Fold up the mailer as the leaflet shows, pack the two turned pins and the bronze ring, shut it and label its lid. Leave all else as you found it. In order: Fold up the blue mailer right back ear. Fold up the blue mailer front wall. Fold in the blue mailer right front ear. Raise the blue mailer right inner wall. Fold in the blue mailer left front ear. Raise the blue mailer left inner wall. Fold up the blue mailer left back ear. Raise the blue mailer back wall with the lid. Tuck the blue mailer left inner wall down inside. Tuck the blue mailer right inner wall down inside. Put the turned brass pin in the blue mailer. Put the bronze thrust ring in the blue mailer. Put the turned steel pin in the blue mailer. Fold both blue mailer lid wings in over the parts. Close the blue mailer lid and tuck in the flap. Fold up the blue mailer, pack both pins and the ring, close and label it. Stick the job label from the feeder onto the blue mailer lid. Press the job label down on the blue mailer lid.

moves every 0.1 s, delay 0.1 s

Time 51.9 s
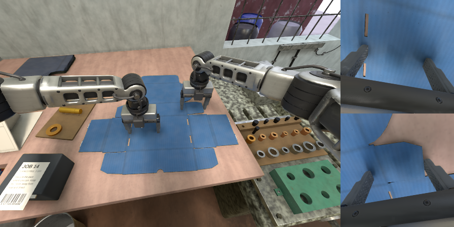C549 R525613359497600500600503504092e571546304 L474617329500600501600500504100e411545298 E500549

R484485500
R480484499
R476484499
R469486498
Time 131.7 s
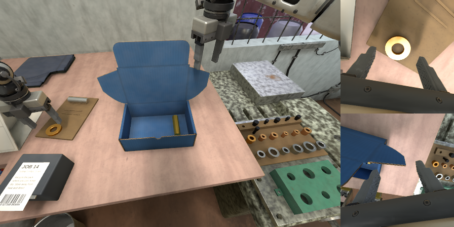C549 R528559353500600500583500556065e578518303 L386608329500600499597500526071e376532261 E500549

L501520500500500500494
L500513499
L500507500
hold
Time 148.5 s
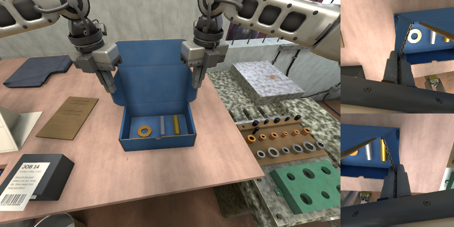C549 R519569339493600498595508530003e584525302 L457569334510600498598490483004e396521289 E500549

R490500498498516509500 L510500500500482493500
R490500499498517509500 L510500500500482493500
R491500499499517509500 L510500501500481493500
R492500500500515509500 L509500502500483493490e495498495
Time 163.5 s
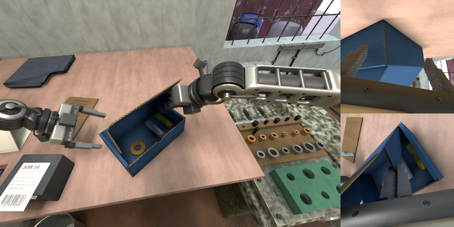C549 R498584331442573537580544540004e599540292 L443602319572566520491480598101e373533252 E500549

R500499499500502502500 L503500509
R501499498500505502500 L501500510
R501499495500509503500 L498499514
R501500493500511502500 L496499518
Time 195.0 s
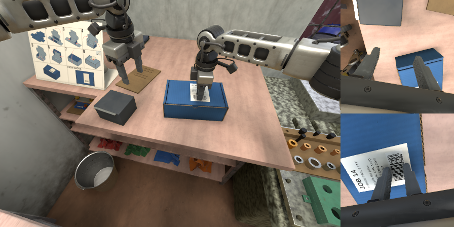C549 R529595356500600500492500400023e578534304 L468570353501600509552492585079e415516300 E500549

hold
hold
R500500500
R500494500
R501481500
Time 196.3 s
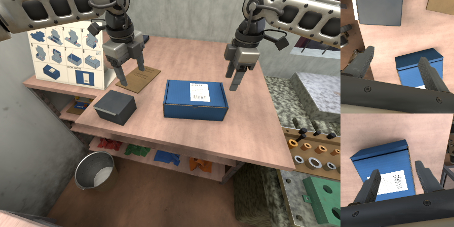C549 R557572348500600500492500400064e601524292 L469570353501600509552492585080e415516300 E500549

R533489491
R518494495
R506498498
hold
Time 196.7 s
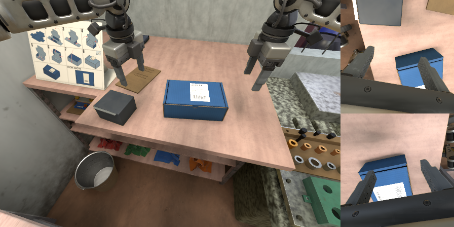C549 R566569346500600500492500400080e607523287 L468570353501600509552492585080e415516300 E500549

hold
hold
hold
hold
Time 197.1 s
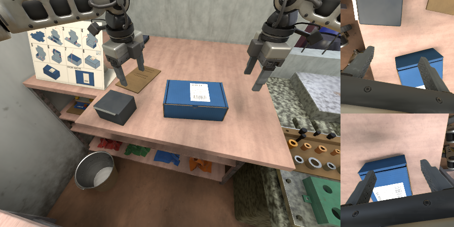C549 R566569346500600500492500400080e607523287 L469570353501600509552492585080e415516300 E500549

hold
hold
hold
hold
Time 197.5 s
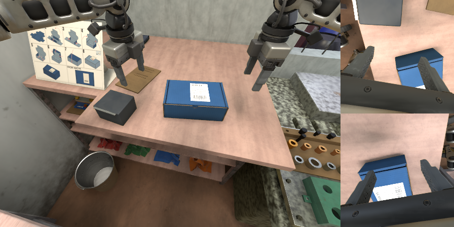C549 R566569346500600500492500400080e607523287 L469570353501600509552492585080e415516300 E500549

done
